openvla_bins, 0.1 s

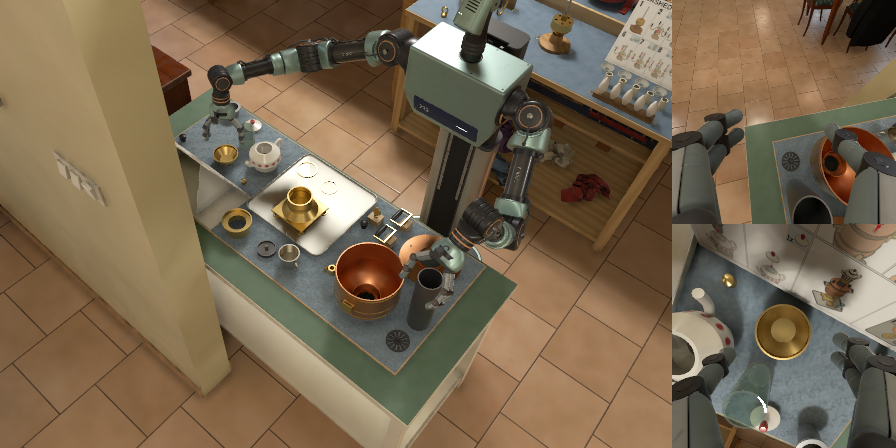R -396 -305 2163, -6 73 68, -99 -15 8, 106, tips 0 -62 146, 12 61 147, -12 61 147. L 201 158 1497, -60 74 29, -58 -66 48, 89, tips 0 54 146, 12 -52 147, -12 -52 147. Base. Camera 1664, 4 -61 -80

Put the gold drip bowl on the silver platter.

128 136 135 130 127 129 214 128 128 128 128 128 128 128 128 128 128 128 128 128 128 128 180 128 128 128 128 128 128 128 128 128 128 128 128
